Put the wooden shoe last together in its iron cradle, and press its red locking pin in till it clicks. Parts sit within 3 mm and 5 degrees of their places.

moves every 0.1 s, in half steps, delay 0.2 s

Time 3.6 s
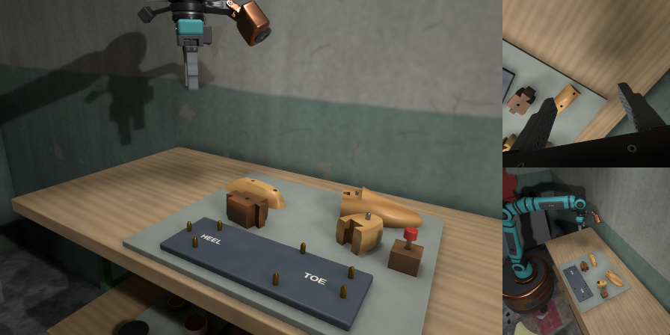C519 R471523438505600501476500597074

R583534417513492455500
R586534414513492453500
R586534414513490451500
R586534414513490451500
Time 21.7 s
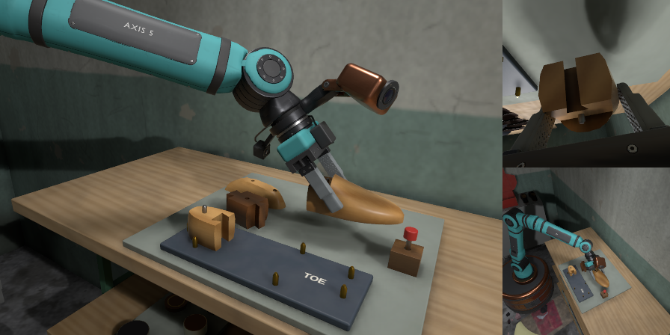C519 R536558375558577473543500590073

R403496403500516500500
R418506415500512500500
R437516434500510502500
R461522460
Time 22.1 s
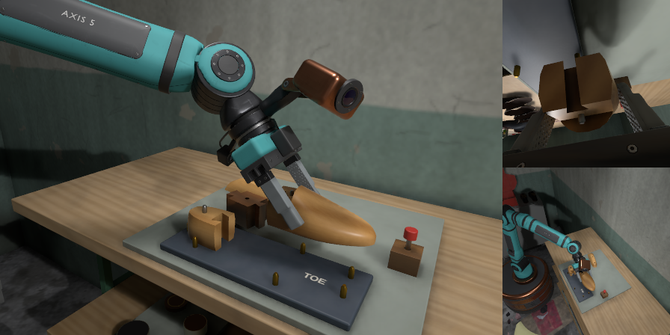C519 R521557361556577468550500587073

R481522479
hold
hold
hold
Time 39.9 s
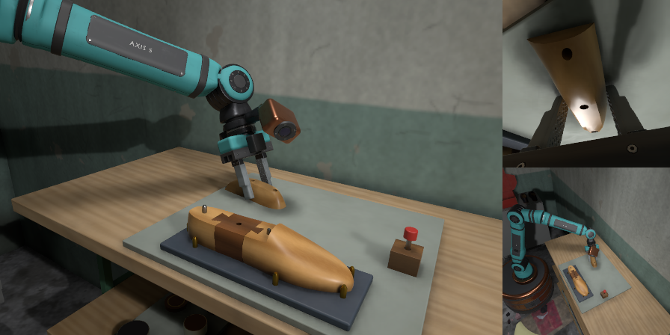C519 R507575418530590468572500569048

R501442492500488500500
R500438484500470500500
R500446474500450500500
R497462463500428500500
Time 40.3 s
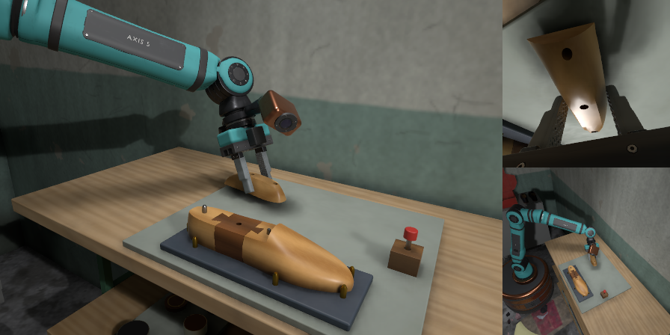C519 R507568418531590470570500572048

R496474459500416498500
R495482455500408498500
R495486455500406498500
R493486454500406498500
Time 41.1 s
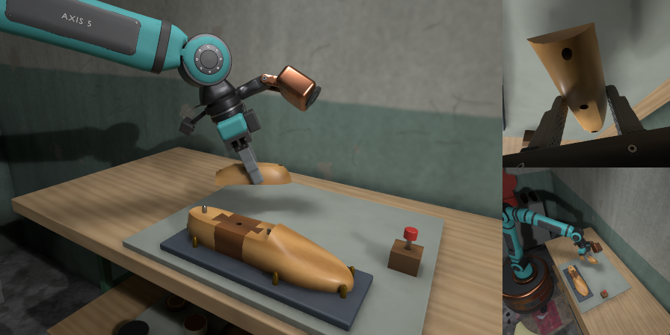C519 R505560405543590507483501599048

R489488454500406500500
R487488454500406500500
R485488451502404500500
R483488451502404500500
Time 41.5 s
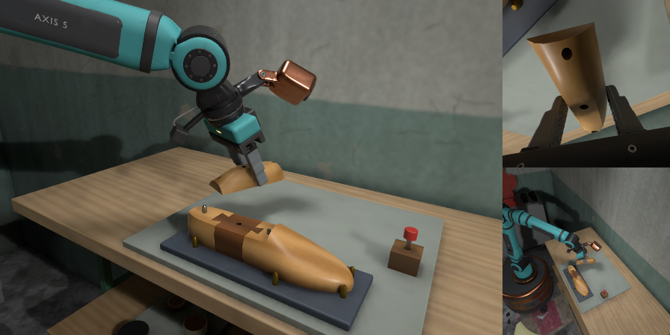C519 R503558398534590527436501577048

R483490449502404500500
R483488449500404502500
R482490447500404502500
R482488445500404502500
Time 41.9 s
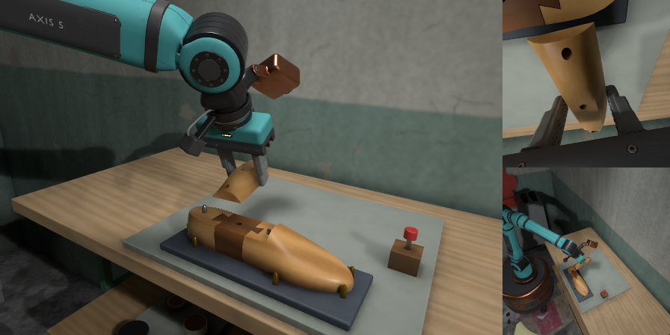C519 R500555390516590541405502532048

R482488443500404502500
R482490441499404504500
R482490441497404504500
R483490439497406504500
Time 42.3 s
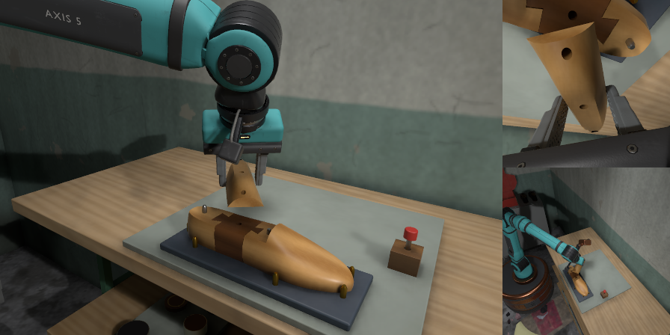C519 R497553382496590544401503485048

R483492439497408504500
R486500445497418504500
R490512456497434504500
R494520471497456504500
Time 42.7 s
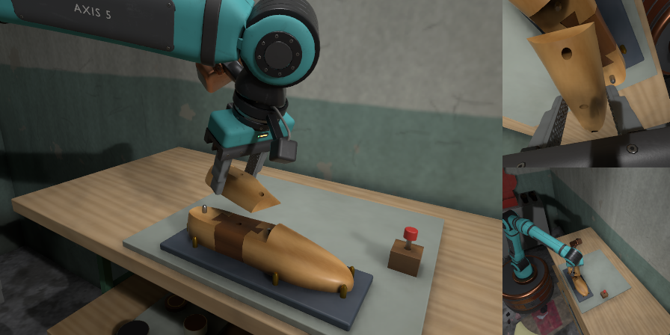C519 R494551373474590535423503436048

R496522483
R499518492498490502500
hold
hold
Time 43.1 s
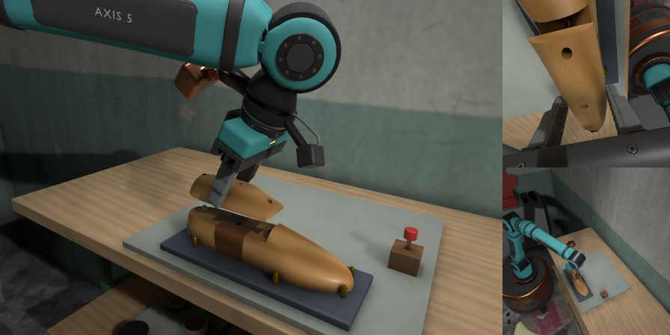C519 R493554367464590525446501416048

hold
hold
R502506498
R502510498502500500500
R502518498
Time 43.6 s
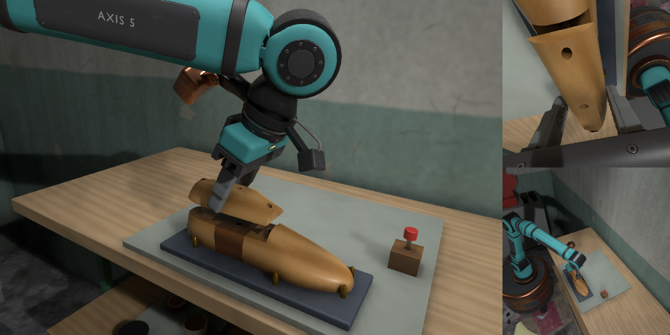C519 R493555367463590524447501415048

R502522498
R502526498
R502524498
R502520498
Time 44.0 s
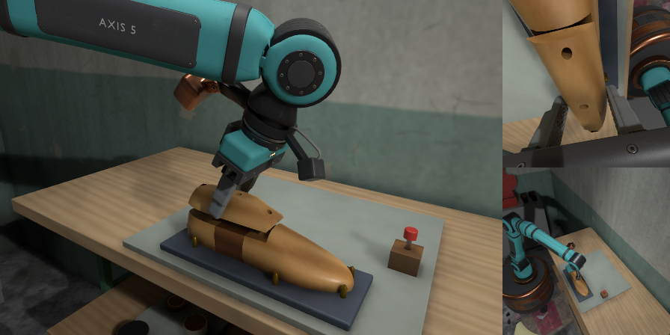C519 R493558367463590524447501415048

R502516498
hold
hold
hold
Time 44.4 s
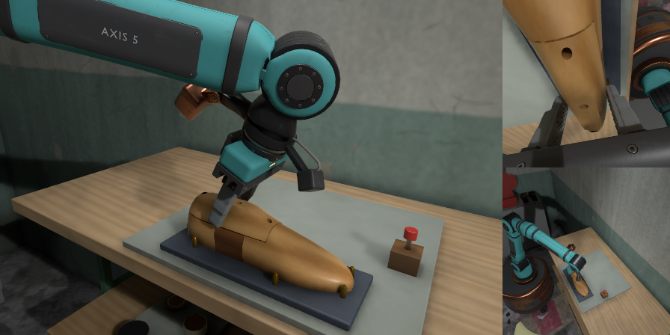C519 R493561367463590524447501415048

hold
hold
R500502498500500500519
hold
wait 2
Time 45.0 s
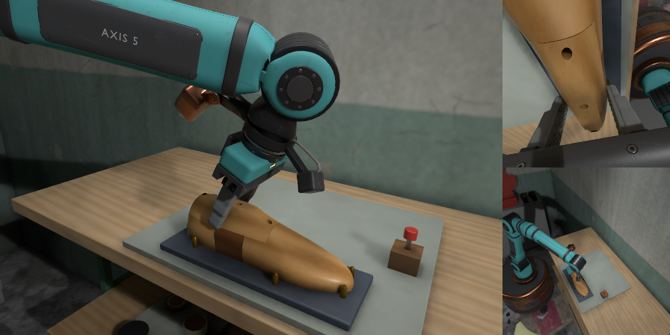C519 R493561367463590524447501415067

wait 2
R502490498500500500496
R507474497500502500500
R513456496502510500500
R521444495502522500500
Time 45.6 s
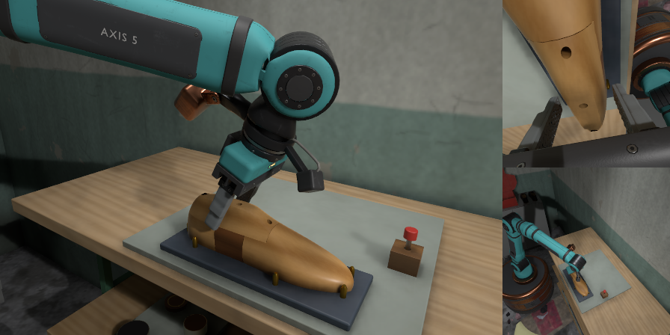C519 R493559367463590524447501415063

R535450495504542503500
R549462499503564505500
R561478499505580505500
R567486500507590505500
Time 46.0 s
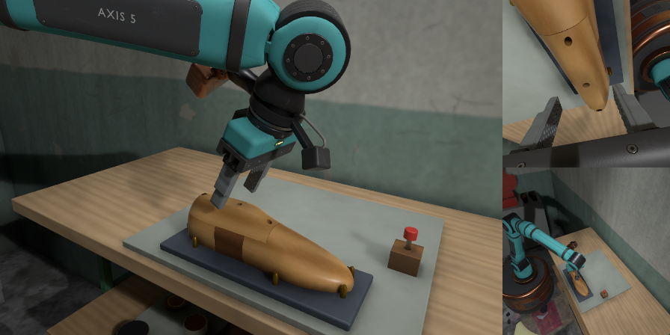C519 R498551366468589532431501428063

R569492498510592503500
R571494496510594503500
R573494497510596501500
R574492495510596499500
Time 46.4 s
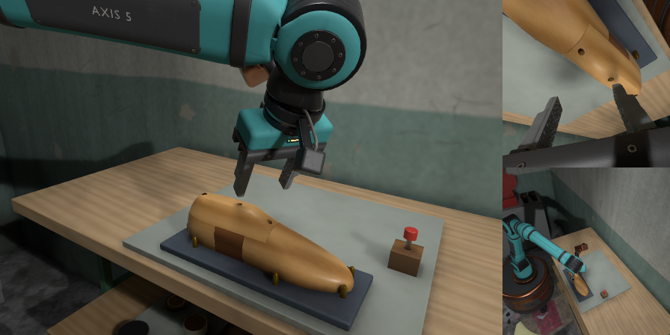C519 R509549366486587548404501471063

R574492493510596498500
R574492491508596497500
R574492491509596495500
R574492489507596493500
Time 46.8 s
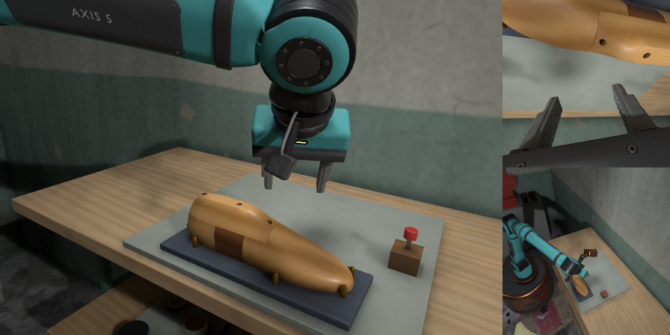C519 R519548366510585552402500519063

R573492484507596493500
R573492483505596491500
R571492482505596491500
R569492482503596490500
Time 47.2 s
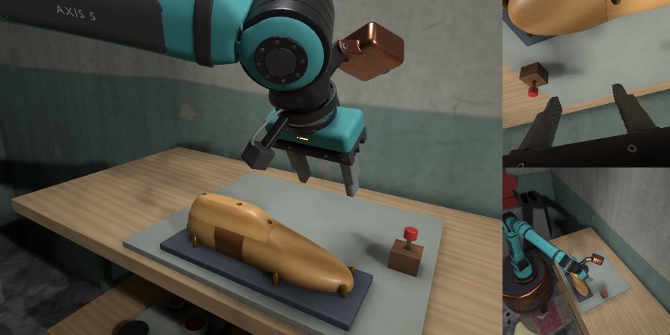C519 R532546364541582540431499572063

R567492482503592490500
R561492481501586490500
R551494485499570490500
R536496489499552492500
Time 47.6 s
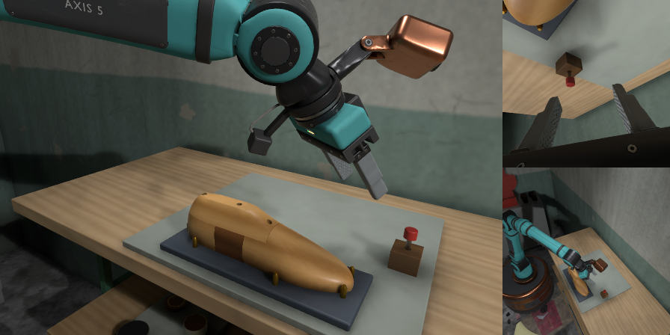C519 R542544361558580518471499596063

R521498493499530494500
R511500496
hold
hold
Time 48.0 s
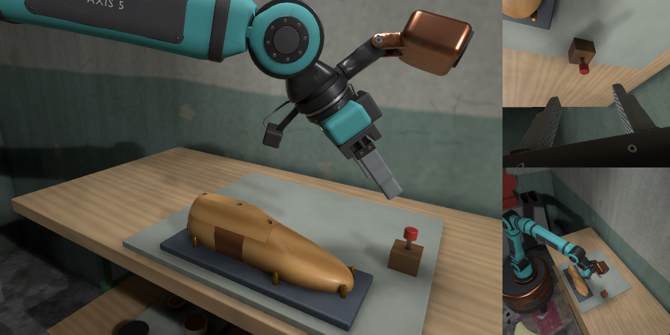C519 R547544360564577501499500600063

hold
R510512498500500502475
R521526497
R537546497
R549562497
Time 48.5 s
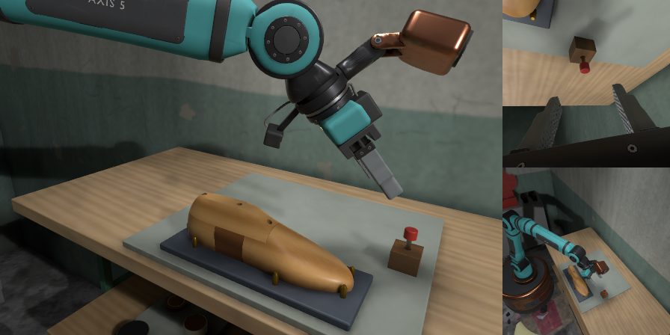C519 R548544360564577500500500600046

R555570498
R555572498
R547562499
R537552497
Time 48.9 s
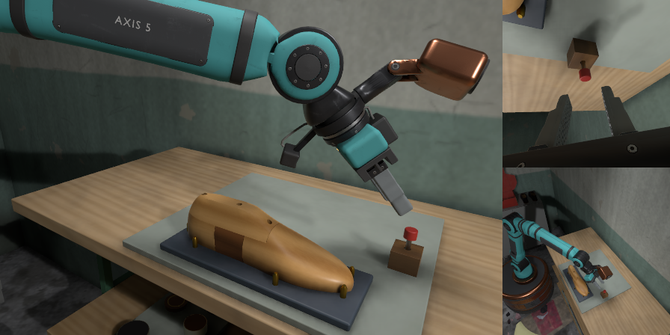C519 R555552360563577500500500600038

R527536498
R516522498
R508512499
R504506499
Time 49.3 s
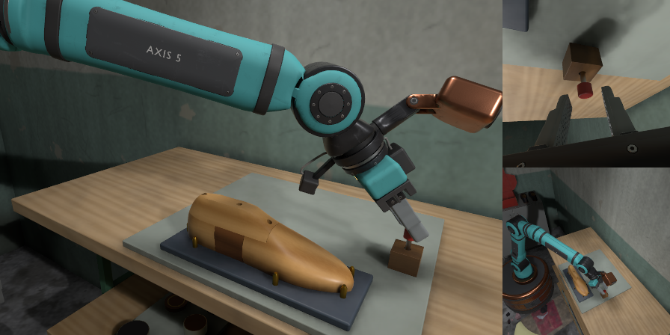C519 R562562360563578500500500600038

hold
hold
hold
R500502498500500500462
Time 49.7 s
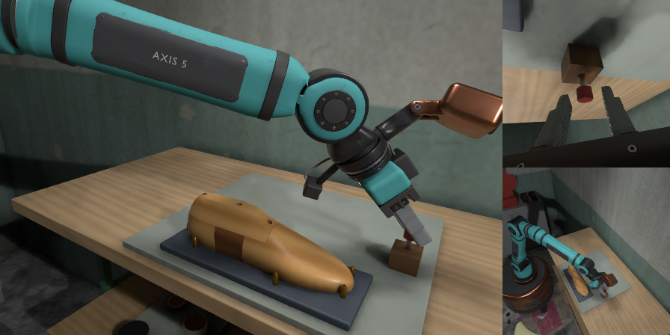C519 R562563360563577500500500600038

hold
hold
hold
hold
hold
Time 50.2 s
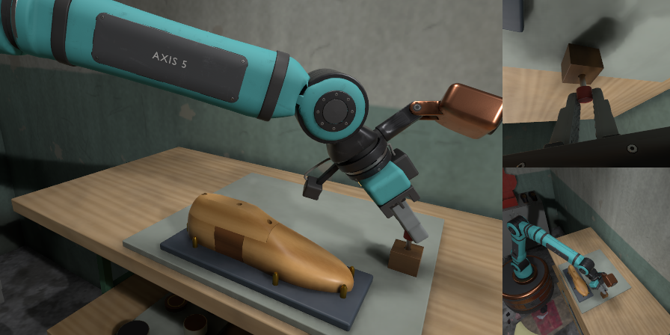C519 R562563360563577500500500600016

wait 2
R500492498
R500480498
R500454498
R500428498
R496404497
R488394498
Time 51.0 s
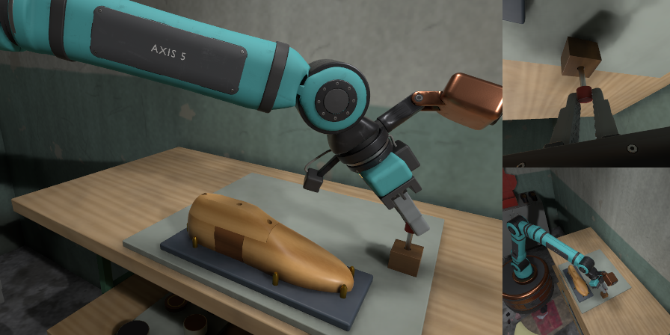C519 R562557360563577500500500600016

R462406500
R433426502
R400452505
R378472506
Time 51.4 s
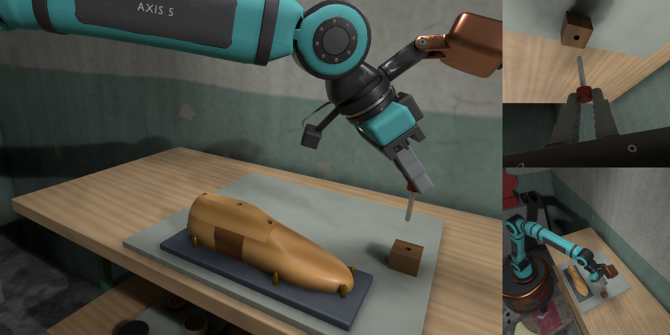C519 R559542360563577500500500600016

R363484508
R357488507
R357490507
R357490507
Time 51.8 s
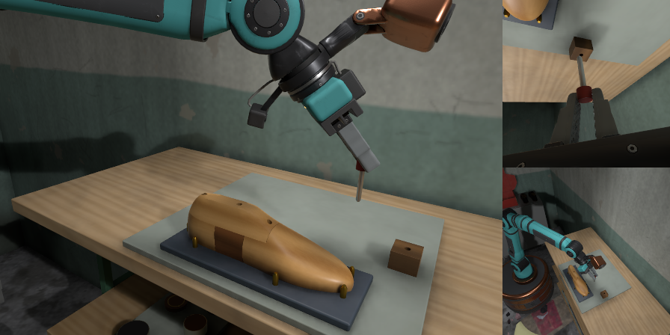C519 R536537361564577500500500600016

R359492508
R365496508
R386506507499498504500
R410516505
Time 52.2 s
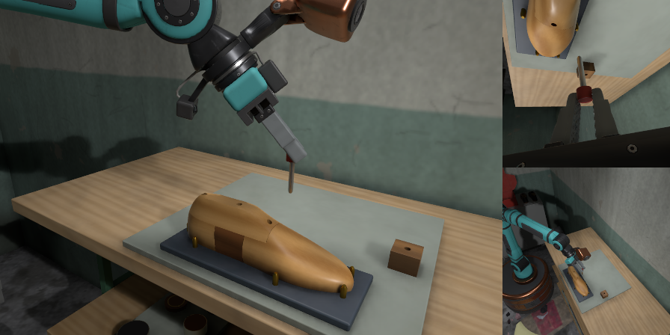C519 R512535363564577500500500600016

R445522502
R474522500500500502500
R492516499
R500510500
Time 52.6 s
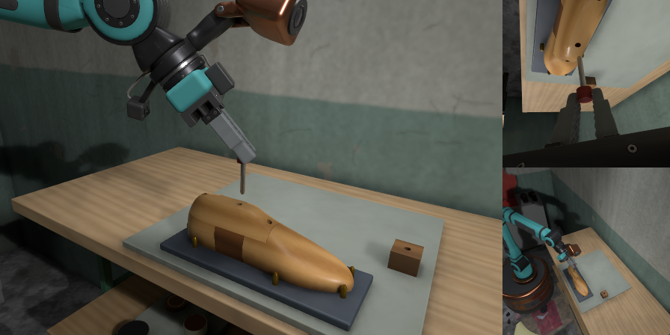C519 R500537363563578500499500600016

hold
hold
hold
hold
hold
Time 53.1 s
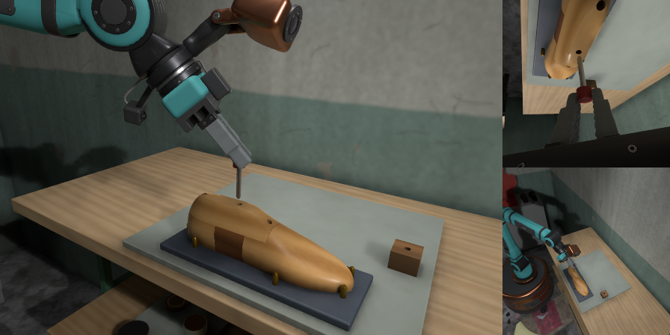C519 R500538364563578500499501600016

hold
R505504497
hold
hold
R502502498
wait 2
R502506500
R502510500
R502516500
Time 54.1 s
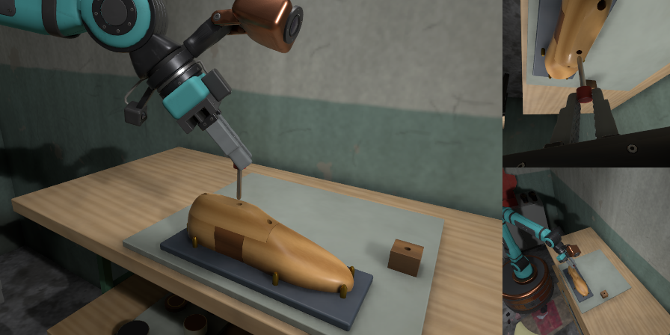C519 R500539363563578500499501600016

R502518498
R502518498
R502514498
hold
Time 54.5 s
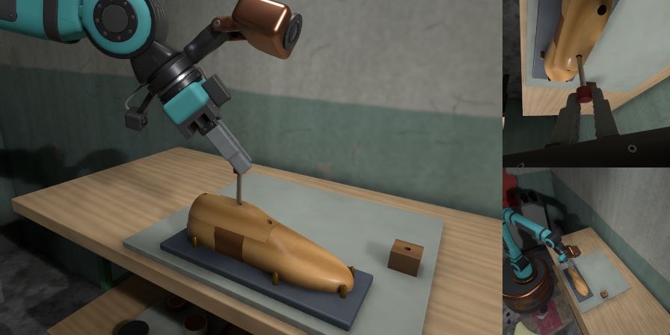C519 R500541364563578500499501600016

hold
hold
R502508498
R502514498
R502524498
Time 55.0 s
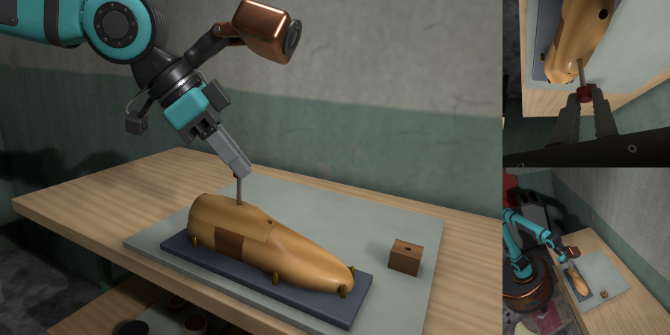C519 R500542364563578500499501600016

R502530498
R502536498
R502538498
R502538498
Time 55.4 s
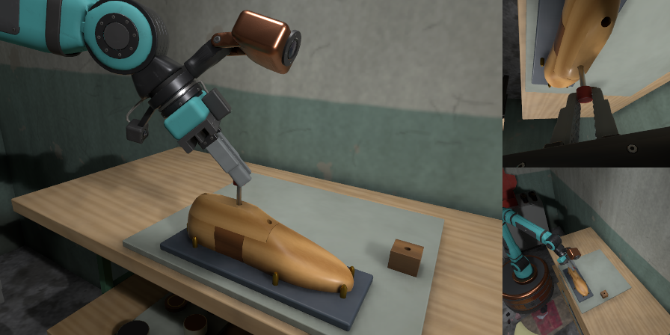C519 R500545364563578500499501600016

R502536498
R502540498500500502500
R504538499
R502532498
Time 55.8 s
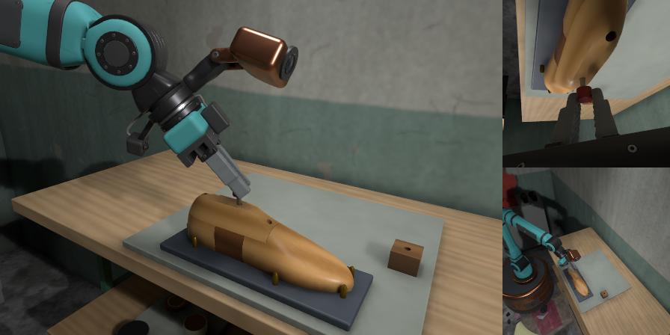C519 R500550364563577500499501600016

R502526498
hold
hold
R502512498
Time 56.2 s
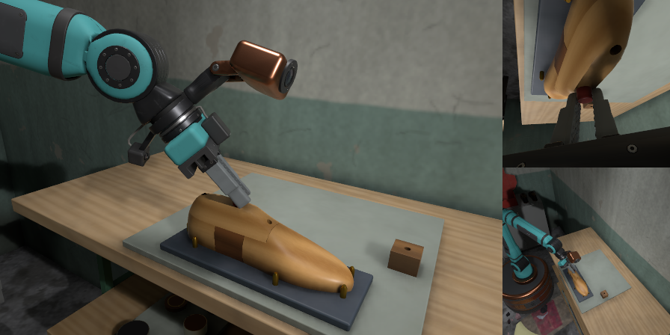C519 R500553364564577500499501600016

R502508498
R502504498
R502502498
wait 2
R502502498500500500520
hold
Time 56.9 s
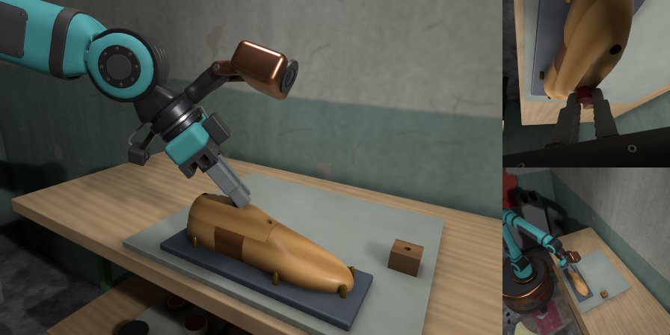C519 R500553364563578500499501600016

hold
R502500498
hold
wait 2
R500492498500500500540
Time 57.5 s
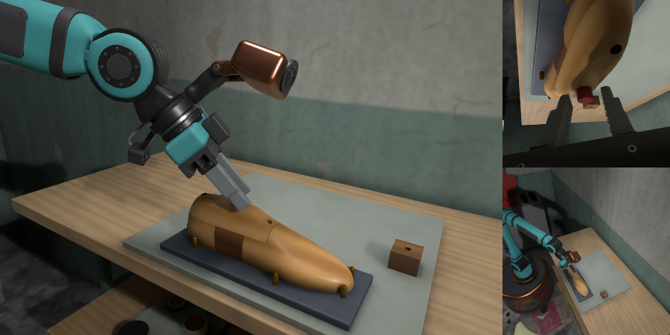C519 R500553364563578500499501600036

R498480498500500500540
R490458499500500500531
R482438499
R468416499
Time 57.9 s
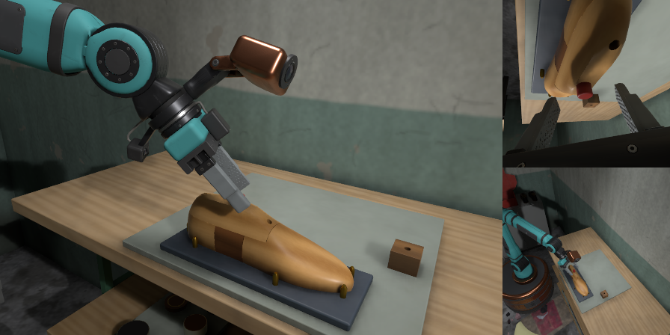C519 R500551364563577500499501600077

R456406500
R448398498
R448402498
R458420500
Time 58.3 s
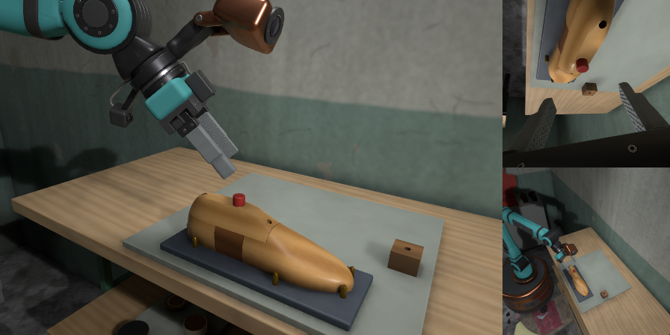C519 R492535364563577500499501600077

R470444500
R484468500
hold
hold
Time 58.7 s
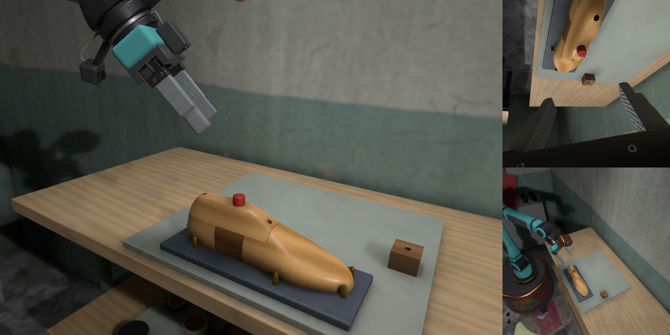C519 R486523364563577500499501600077

hold
hold
hold
hold
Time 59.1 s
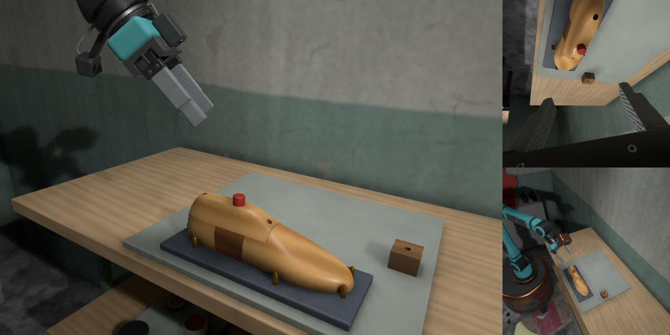C519 R486523364563577500499501600077

hold
hold
hold
hold
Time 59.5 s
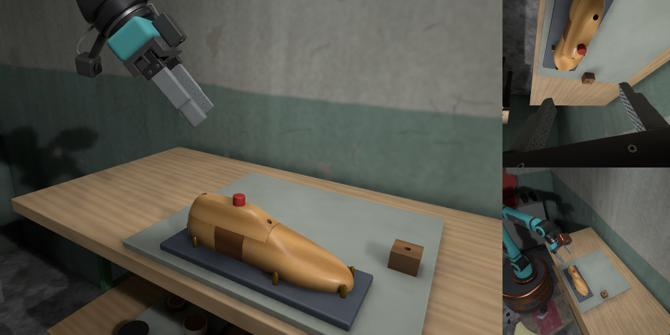C519 R486523364563577500499501600077

hold
hold
hold
hold
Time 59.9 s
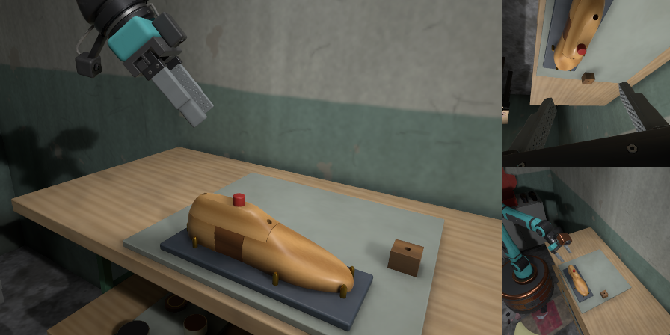C519 R486523364563577500499501600077

done
